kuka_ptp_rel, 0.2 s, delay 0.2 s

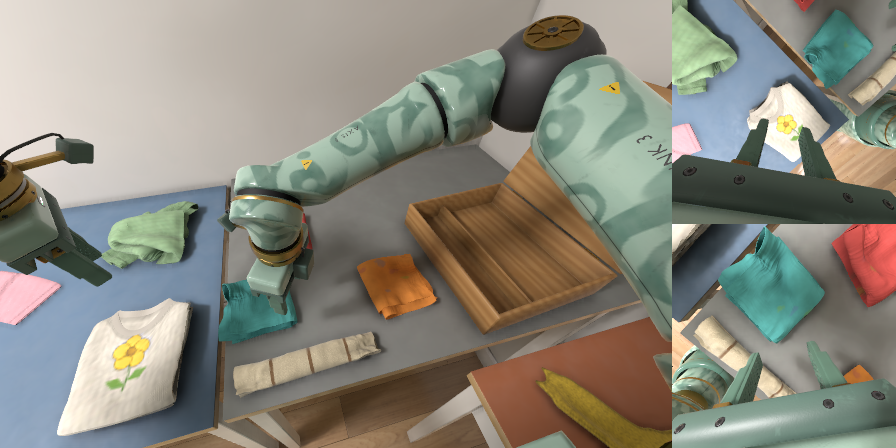R joints 116 10 -114 107 -105 77 10, 425 1 98, 6 2 -100, 88 -48 4, 58. L joints 113 59 -93 116 132 -106 31, 464 249 204, 8 -8 -99, -86 -50 -3, 40. Torso joints 267. Base. Head -14 46. Camera 174 -20 503, 68 -17 -72, -25 -97 0

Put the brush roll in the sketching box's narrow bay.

R: PTP_REL {A1 0.01, A2 0.06, A3 -0.34, A4 3.45, A5 -0.79, A6 -0.87, A7 -2.21}
R: GRIP(60.9)
L: PTP_REL {A1 -0.03, A2 0.04, A3 0.01, A4 -0.02, A5 -0.01, A6 0.01, A7 -0.06}
